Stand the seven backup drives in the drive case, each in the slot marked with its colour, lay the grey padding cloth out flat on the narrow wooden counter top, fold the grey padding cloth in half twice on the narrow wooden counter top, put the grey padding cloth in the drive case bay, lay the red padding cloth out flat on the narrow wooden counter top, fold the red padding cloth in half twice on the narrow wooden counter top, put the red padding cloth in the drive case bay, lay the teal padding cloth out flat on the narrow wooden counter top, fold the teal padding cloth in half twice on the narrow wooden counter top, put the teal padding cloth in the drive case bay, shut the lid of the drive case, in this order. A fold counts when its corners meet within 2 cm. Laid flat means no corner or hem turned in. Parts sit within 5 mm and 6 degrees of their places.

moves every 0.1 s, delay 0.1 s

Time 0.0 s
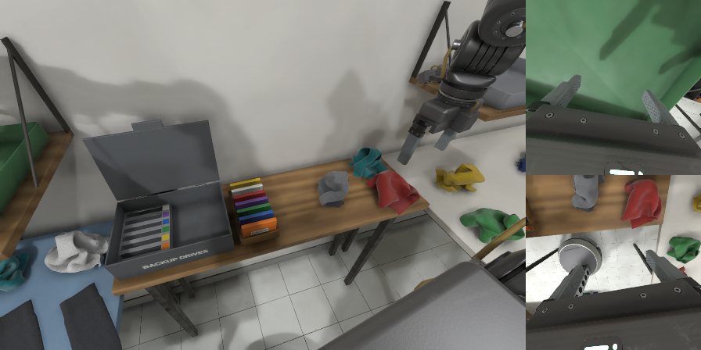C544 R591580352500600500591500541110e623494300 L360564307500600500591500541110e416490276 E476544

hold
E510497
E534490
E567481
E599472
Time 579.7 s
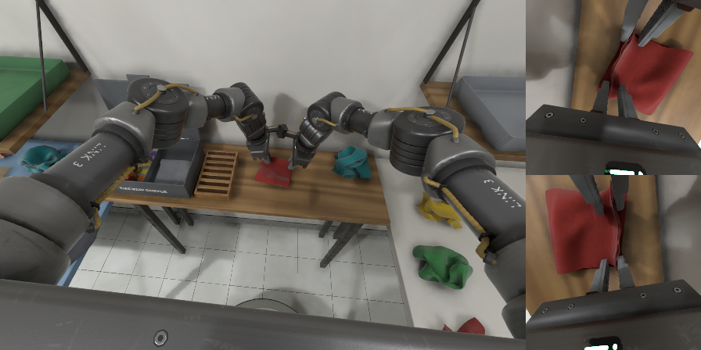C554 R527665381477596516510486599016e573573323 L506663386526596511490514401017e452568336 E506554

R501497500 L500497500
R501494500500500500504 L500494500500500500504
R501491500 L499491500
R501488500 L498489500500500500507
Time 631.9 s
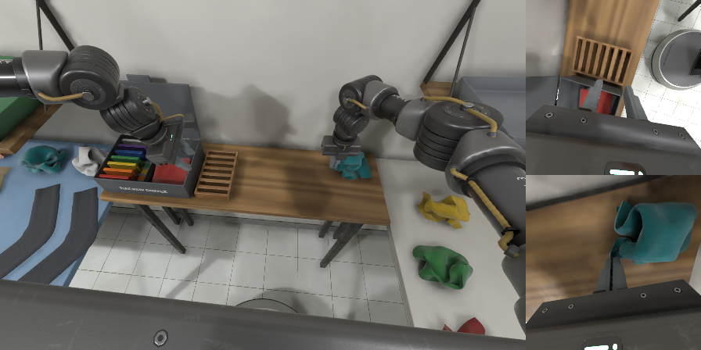C554 R564659375502600501600498494002e584569322 L450623352527594518496520402039e377540317 E506554

R497486498502500499500 L508497498500498496500e499499499
R496481497 L511496497499497495500e501499500
R494477496502499499500e510483501 L514495496500497494500e500500499
R493475495502499498500e508477502 L517494496500497493500
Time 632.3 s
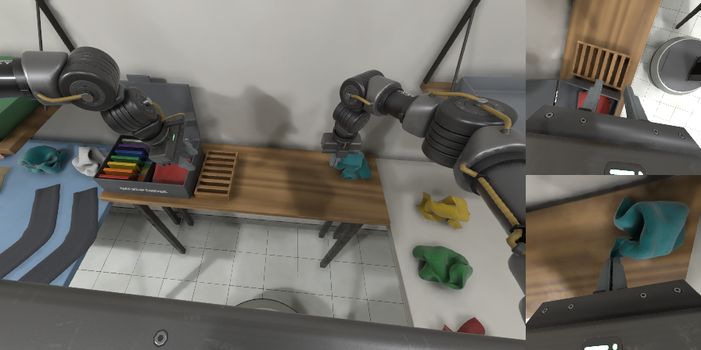C554 R562652374503600504600497494002e588564322 L454622351532593519500520402039e377539317 E506554

R492472495503500498500e507472503 L518494496500496493500
R492471495502500498500e504473502 L518494495500495493500
R493469495502499499500e504468502 L519494495500495492500
R492469495502499499500e501464500 L519494496500495492500
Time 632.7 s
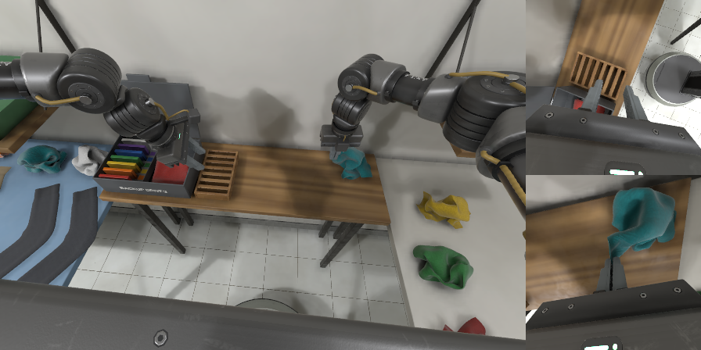C554 R559641372506600508600494494002e591552323 L461619349540589521508520402039e377541317 E506555

R492469495502500498500e499462500 L519494496500496492500
R491469495502500498500e496463499 L519495495499496492500
R491467495502499498500e495464498 L520495495499495491500
R491466495502499498500e495467497 L521494495500495491500
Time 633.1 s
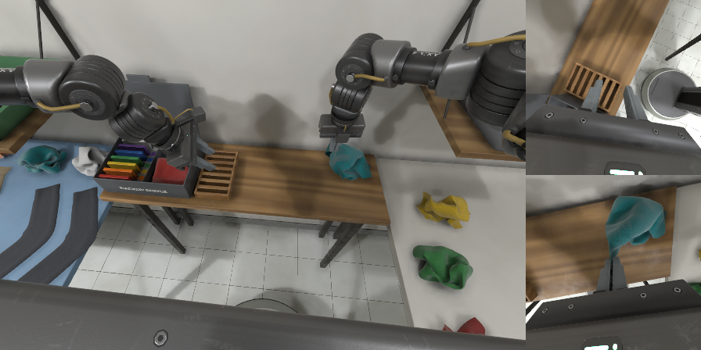C554 R556628370508599511600492495002e590537322 L469617348548585523516517403039e378543318 E506555

R491467494502499498500e494467496 L520495495500495492500
R491467494502500498500e493468495 L520496495500496492500
R491466495503500498500e494470494 L520495496500496491500
R492467495e494471493 L519495496500495492500
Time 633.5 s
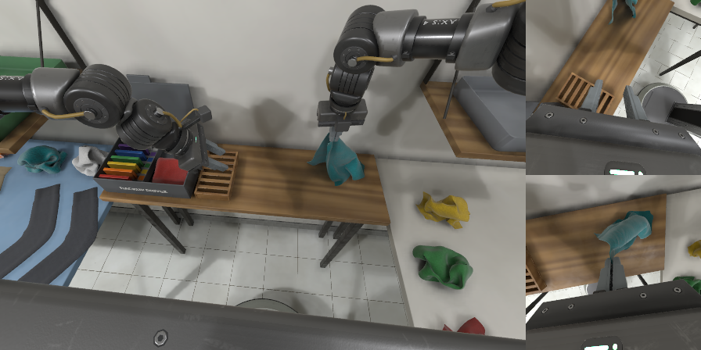C554 R552616369511598514599490495002e588527321 L477616346555579526524515404039e379546319 E506554

R492467495502499499500e492468492 L519495496500495492500
R493469495502499498500e491471492 L519496495500496492500
R493471495503499498500 L519496495500496492500
R493472496502499498500e493478492 L518496496500496492500
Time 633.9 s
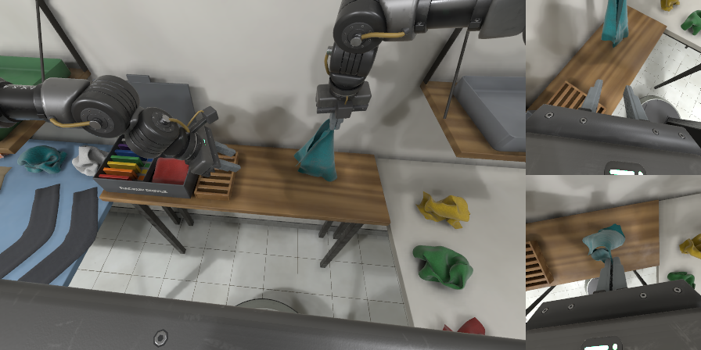C554 R549603366513598518599488496002e585515318 L484614344562573530531512406039e380549320 E506554

R495473496502500498500e491475490 L517497496500495492500
R496474497502500498500e491475489 L517498497500496493500
R495474496502499498500e493478490 L517498496500496493500
R496475496502499499500e495482492 L516497496500496493500
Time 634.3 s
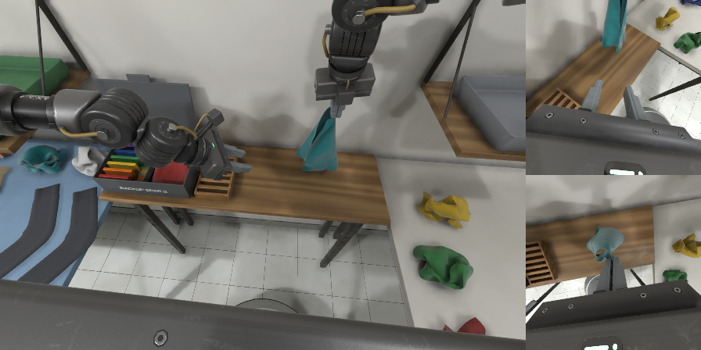C554 R547592365515597521599486496002e582505314 L492612343567566534538508408039e383554322 E506554

R497476497502500499500 L516497496500496493500
R497478497502500499500e494483491 L515498497500496494500
R496479497502500498500e491481489 L514498497500496494500
R496481497e491482489 L512499497500497494500
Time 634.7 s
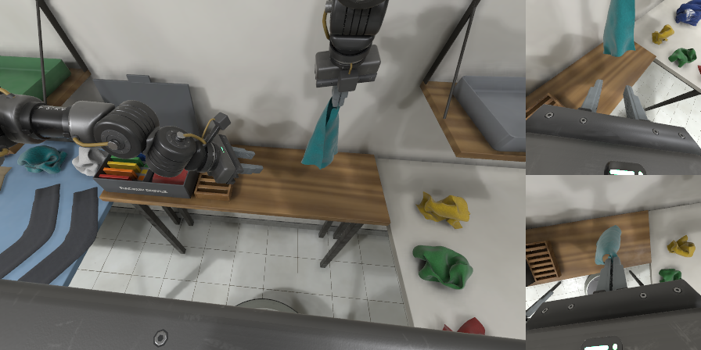C554 R545581363516596525599484496002e579496310 L499612342571559538545504411039e386560323 E506554

R497484498e494486491 L510498497500498495500
R499488499 L508499498500498496500
R500491499 L508499499500498497500
R500494499 L506500499
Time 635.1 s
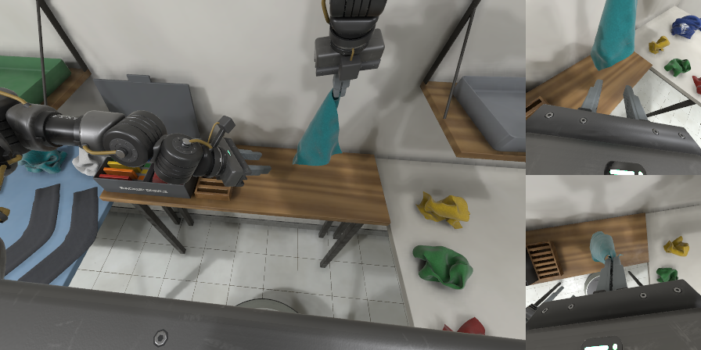C554 R544575363518595525598483496002e577492307 L503611341574554540548500412039e388565324 E506554

R500495500 L504499499500499499500
hold
hold
L500500500
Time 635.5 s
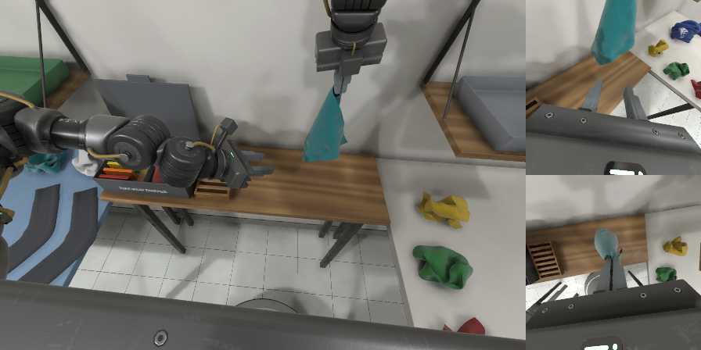C554 R544574363517595525598483496002e577492307 L504611340574553541549500413039e389565324 E506554

hold
hold
hold
hold
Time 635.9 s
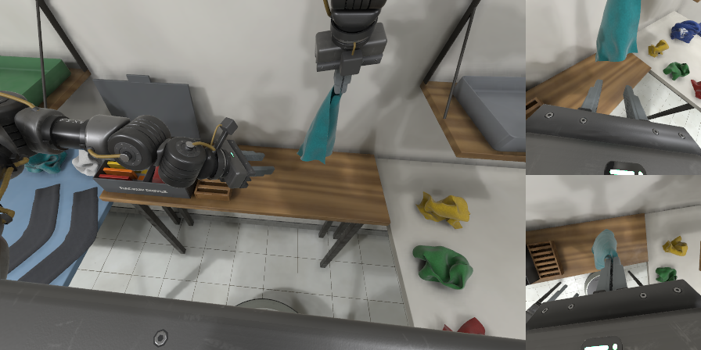C554 R544574363518595525598483496002e577492307 L504611340574553541549500413039e389565324 E506554

hold
hold
hold
hold
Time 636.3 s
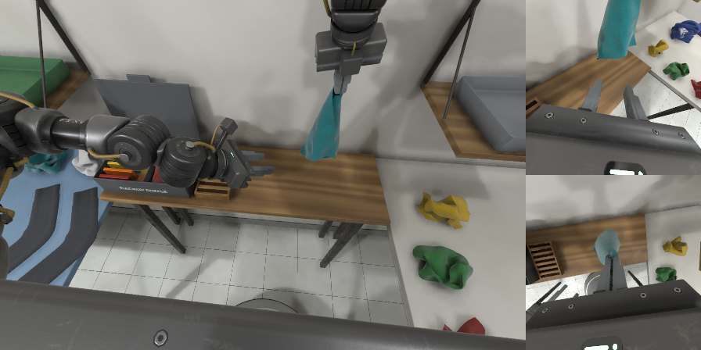C554 R544574363518595525598483496002e577492307 L504611340574553541549500413039e389565324 E506554

hold
hold
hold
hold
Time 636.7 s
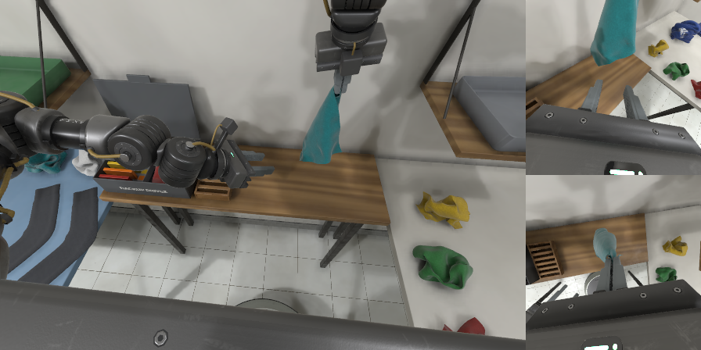C554 R544574363518595525598483496002e577492307 L504611340574553541549500413039e389565324 E506554

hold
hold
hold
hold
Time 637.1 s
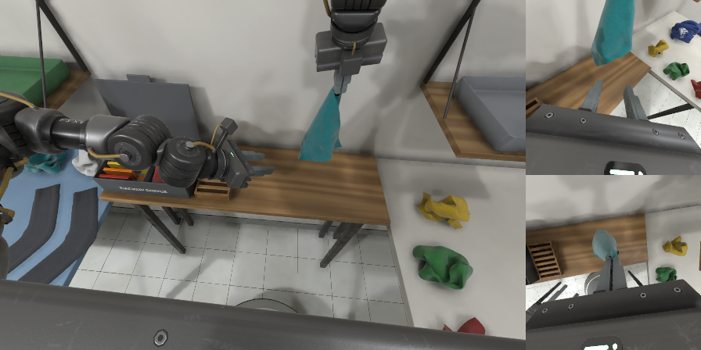C554 R544574363518595525598483496002e577492307 L504611340574553541549500413039e389565324 E506554

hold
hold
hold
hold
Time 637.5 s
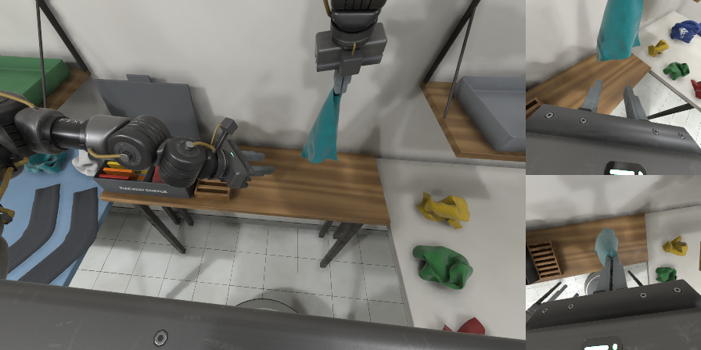C554 R544574363518595525598483496002e577492307 L504611340574553541549500413039e389565324 E506554

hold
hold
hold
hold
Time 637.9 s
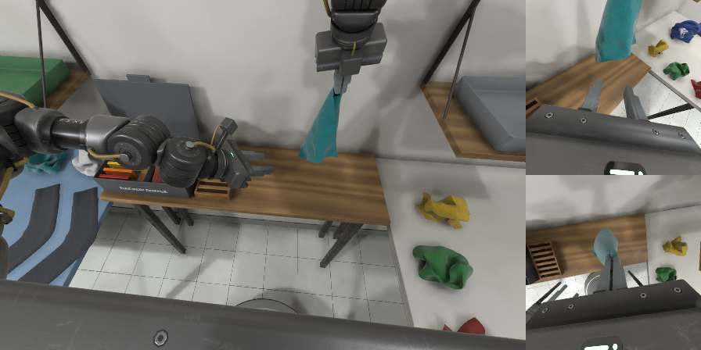C554 R544574363518595525598483496002e577492307 L504611340574553541549500413039e389565324 E506554

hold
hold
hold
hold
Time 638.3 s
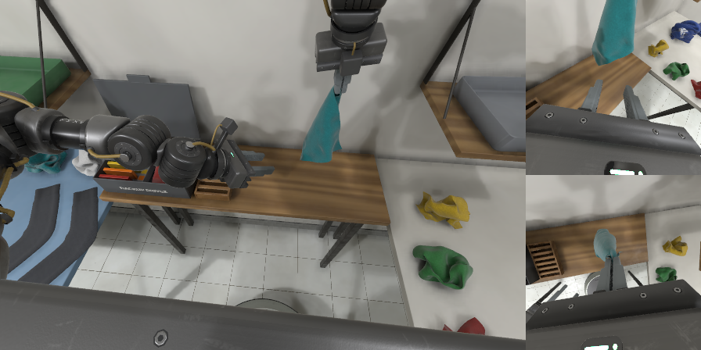C554 R544574363518595525598483496002e577492307 L504611340574553541549500413039e389565324 E506554

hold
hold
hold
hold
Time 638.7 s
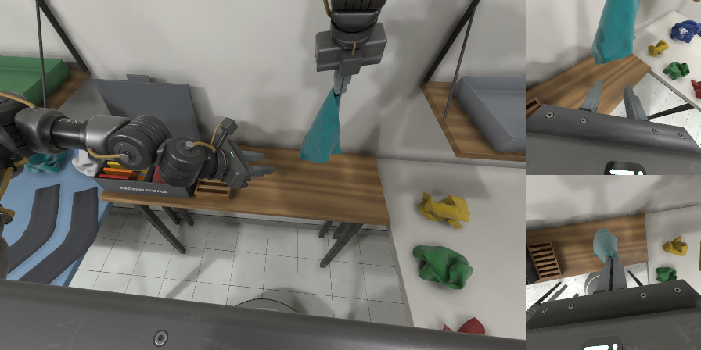C554 R544574363518595525598483496002e577492307 L504611340574553541549500413039e389565324 E506554

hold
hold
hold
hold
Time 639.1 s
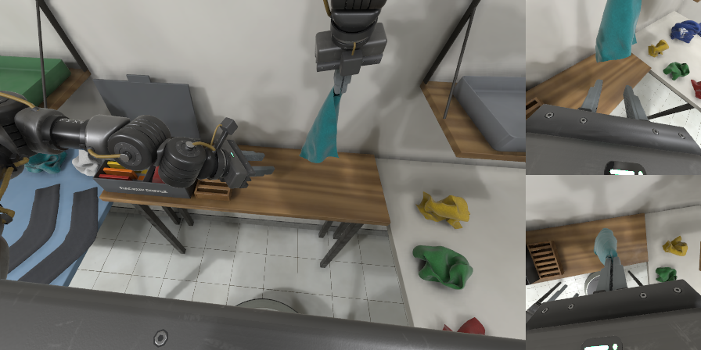C554 R544574363518595525598483496002e577492307 L504611340574553541549500413039e389565324 E506554

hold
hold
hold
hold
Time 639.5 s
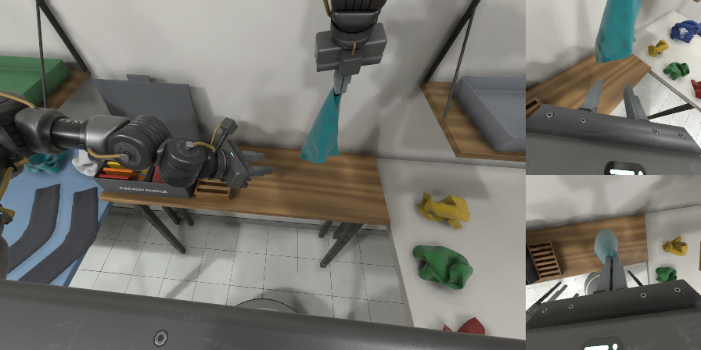C554 R544574363518595525598483496002e577492307 L504611340574553541549500413039e389565324 E506554

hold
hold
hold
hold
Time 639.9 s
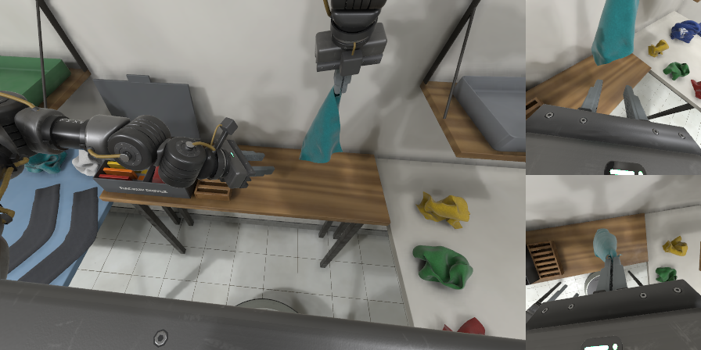C554 R544574363518595525598483496002e577492307 L504611340574553541549500413039e389565324 E506554

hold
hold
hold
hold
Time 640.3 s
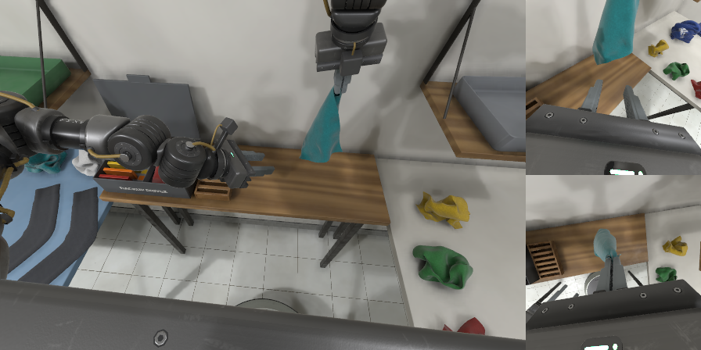C554 R544574363518595525598483496002e577492307 L504611340574553541549500413039e389565324 E506554

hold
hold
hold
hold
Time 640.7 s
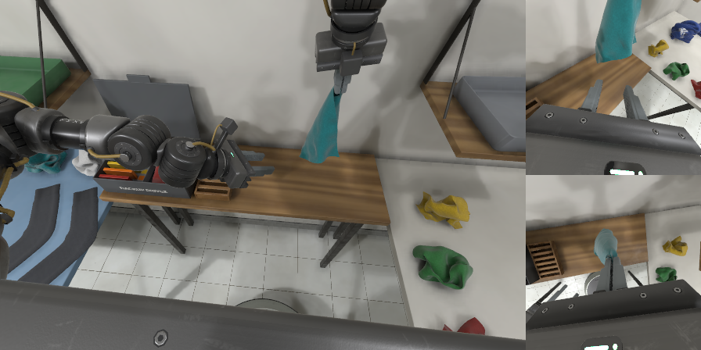C554 R544574363518595525598483496002e577492307 L504611340574553541549500413039e389565324 E506554

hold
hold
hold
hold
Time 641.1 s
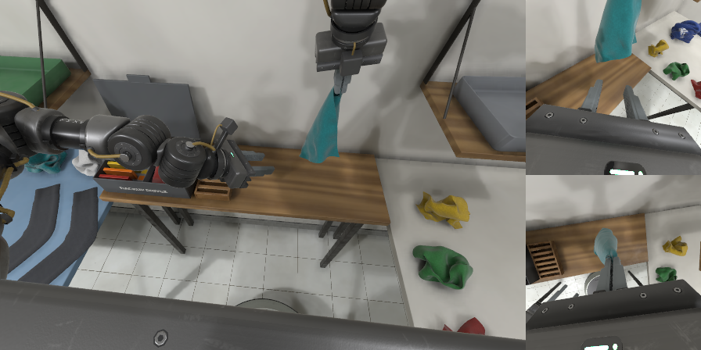C554 R544574363518595525598483496002e577492307 L504611340574553541549500413039e389565324 E506554

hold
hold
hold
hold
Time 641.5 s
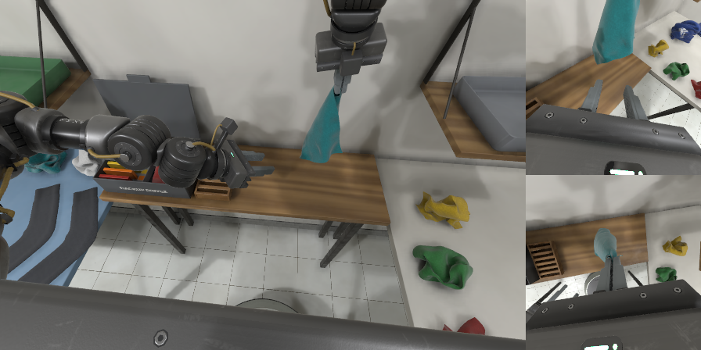C554 R544574363518595525598483496002e577492307 L504611340574553541549500413039e389565324 E506554

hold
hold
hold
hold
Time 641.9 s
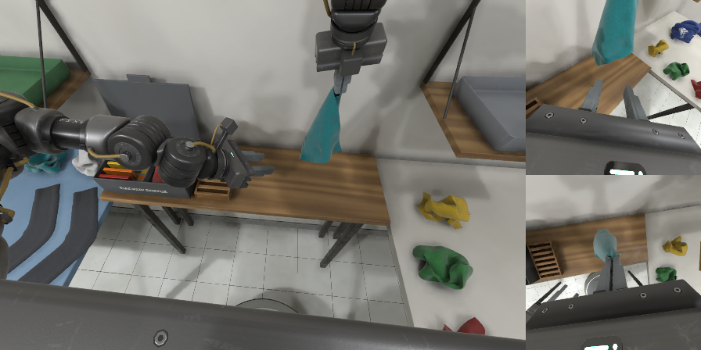C554 R544574363518595525598483496002e577492307 L504611340574553541549500413039e389565324 E506554

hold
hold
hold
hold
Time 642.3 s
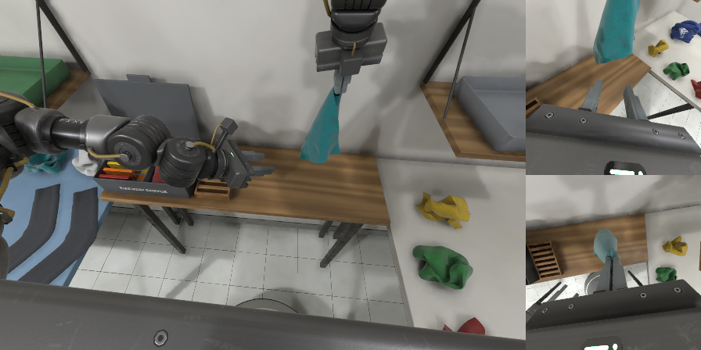C554 R544574363518595525598483496002e577492307 L504611340574553541549500413039e389565324 E506554

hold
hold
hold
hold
